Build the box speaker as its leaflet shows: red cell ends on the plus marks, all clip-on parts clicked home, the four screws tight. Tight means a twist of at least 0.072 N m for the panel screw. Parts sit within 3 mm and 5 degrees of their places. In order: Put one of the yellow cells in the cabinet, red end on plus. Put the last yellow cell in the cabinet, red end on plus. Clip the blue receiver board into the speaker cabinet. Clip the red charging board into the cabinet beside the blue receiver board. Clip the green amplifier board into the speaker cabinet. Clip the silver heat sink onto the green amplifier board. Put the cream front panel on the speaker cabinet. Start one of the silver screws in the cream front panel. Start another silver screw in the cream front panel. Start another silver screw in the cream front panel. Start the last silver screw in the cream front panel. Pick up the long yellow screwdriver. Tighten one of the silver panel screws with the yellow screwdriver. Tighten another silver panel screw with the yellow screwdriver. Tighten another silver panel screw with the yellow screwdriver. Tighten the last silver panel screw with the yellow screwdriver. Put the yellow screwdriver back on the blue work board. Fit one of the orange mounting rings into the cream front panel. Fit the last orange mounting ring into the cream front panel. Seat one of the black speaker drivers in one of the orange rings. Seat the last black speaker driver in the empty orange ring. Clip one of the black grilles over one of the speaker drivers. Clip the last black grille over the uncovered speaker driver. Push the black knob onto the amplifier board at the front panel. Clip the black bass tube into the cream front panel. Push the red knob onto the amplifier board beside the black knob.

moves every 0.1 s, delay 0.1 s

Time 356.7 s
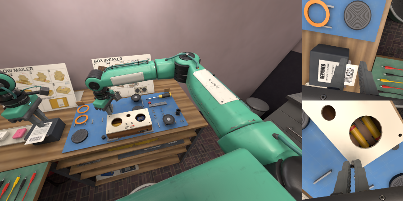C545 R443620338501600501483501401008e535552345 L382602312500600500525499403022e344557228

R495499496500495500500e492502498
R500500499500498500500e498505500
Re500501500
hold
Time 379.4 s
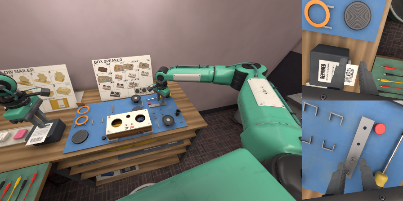C545 R517636379500600500430500572025e600559340 L382603312500600500525500403022e343557228

R500511500
R501507500
R501503499
hold
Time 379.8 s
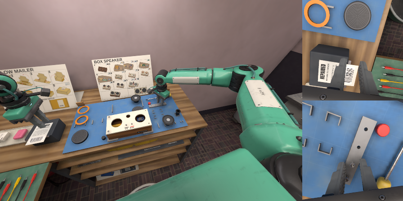C545 R517640379500600500430500572025e599562341 L382603312500600500525499403022e343557227

R500499499
R500499499500500500475
hold
hold
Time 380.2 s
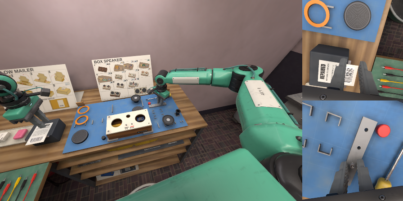C545 R517640379500600500430500572008e599562341 L382603312500600500525500403022e344557227

hold
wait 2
R501494499
R500488499500499500500
R499480495500493500500
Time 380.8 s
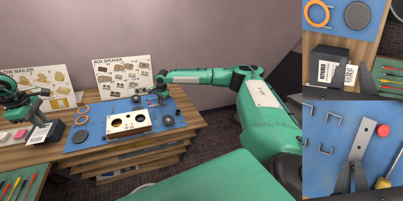C545 R517638379500600500430500571008e600561340 L382603312500600500525499403022e343557227

R497474488500485500500
R492475477500472500500e500488500 Le500500501
R489480468500459499500e500490500
R487484463500453499500e497491501
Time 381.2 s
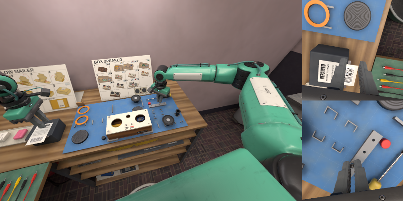C545 R514629370500600500408500538008e601557340 L382603312500600500525500403022e343557227

R487484463500452500500e497493501
R487484462499451500500e495495502
R487485462499451500500e495493502
R487489462499451500500e492494503
